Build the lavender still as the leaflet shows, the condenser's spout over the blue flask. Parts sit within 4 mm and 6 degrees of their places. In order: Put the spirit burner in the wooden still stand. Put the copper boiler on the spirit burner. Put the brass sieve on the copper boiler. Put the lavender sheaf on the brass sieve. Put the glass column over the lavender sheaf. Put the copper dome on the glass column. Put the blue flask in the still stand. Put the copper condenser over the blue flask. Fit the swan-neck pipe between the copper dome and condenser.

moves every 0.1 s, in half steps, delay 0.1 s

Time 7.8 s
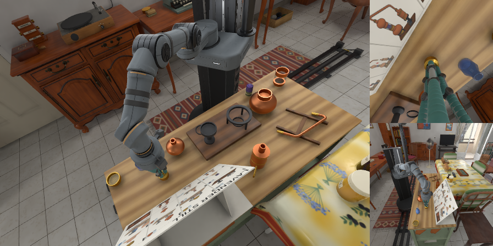C552 R446670319500600500407500464011e464570368

hold
hold
R500496500
R500476500
R502454502
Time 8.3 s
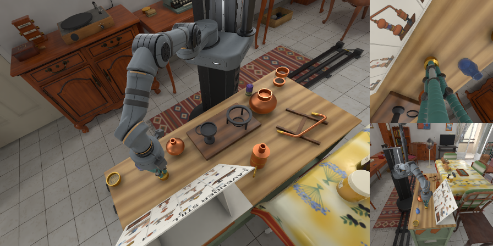C552 R446668319500600500407500464011e464569369

R515438511500504500500
R529434521500510500500
R546438535502518500500
R561442549502524498500
R570444553502528500500
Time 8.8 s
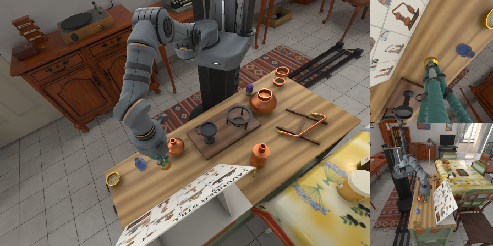C552 R454653324500600499404500473011e468557375

R573446557502528500500
R575452556504526499500
R577458556504524499500
R581464555502522500500
R585470556502520498500
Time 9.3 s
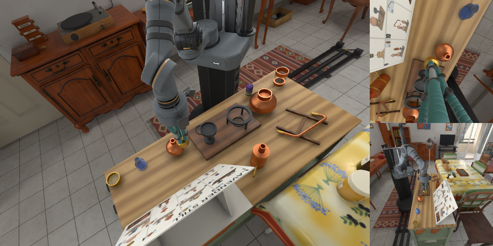C552 R474639339499600499400499498011e481539389

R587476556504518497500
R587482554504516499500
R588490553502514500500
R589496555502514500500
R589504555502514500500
